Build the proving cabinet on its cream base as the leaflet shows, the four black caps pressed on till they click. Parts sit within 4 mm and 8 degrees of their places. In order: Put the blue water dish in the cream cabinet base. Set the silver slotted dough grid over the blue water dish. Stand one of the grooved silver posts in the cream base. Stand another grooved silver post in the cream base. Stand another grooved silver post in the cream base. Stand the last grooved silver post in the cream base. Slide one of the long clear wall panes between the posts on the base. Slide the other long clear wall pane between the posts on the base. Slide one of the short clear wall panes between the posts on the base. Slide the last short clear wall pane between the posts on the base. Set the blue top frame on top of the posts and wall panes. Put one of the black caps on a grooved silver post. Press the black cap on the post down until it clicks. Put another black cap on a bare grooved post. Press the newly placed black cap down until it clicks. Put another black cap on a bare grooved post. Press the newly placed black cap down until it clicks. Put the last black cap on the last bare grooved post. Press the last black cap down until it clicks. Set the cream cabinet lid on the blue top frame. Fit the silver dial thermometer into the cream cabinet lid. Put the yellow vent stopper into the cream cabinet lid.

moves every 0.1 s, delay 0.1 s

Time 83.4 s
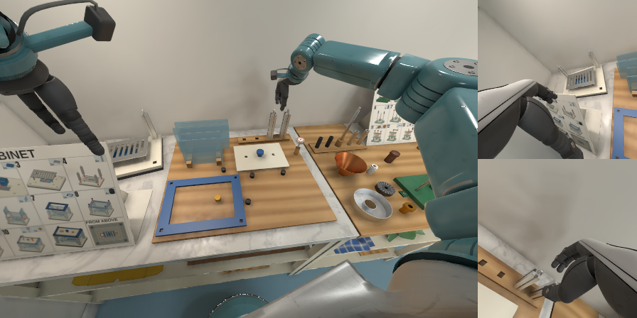C546 R537576407501600501495499600038t515520625i523573626m507574625e584530325 L429541308500600500584500446096t515512623i521394624m504394625e399486242 E478546

R495516504
R499510501
hold
hold
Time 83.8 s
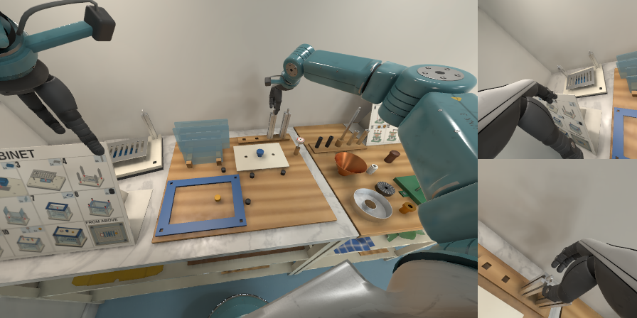C546 R533582409500600500493500600038t515520625i523573626m507574625e580532327 L429541308500600500584500446096t515512623i521394624m504394625e399486242 E478546

R501510500500499500500
R500520500500498500500e501506500
R500527500501498500500e502509500
R500527500501498500500t500504500i500496500m500497500e501509500
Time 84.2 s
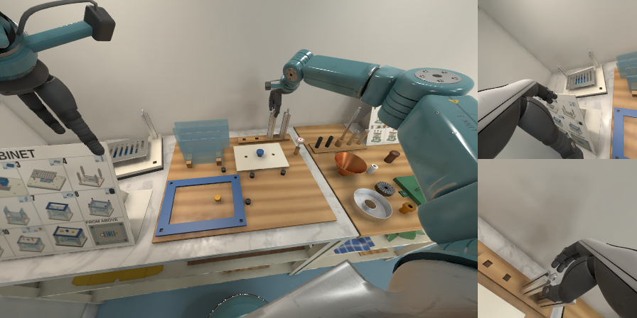C546 R534586409500600500491500600038t515520625i523573626m507574625e580534327 L429541308500600500584500446096t515512623i521394624m504394625e399486242 E478546

R500523499500498500500t500506500i500494500m500495500
R500516499500498500500t500506500i500494500m500495500
R500509500t500506500i500494500m500495500
Rt500505500i500494500m500495500
